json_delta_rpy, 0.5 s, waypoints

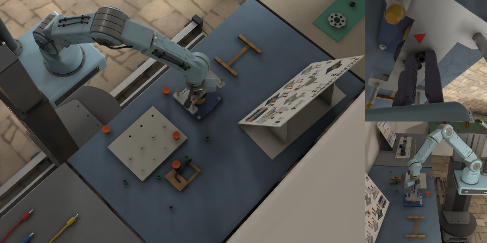R 294 -493 904, 1 1 -100, -64 77 0, 11. Base. Camera -267 -945 2387, 28 25 -93, 70 -72 2

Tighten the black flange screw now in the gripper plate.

{"arm": {"position": {"x": 6.1, "y": 1.0, "z": -1.1}, "rotation": {"roll": 0.0, "pitch": 1.0, "yaw": -65.4}, "grip": 0.00}, "base": {"forward": -0.1, "left": 0.0, "turn_left": 0.0}}
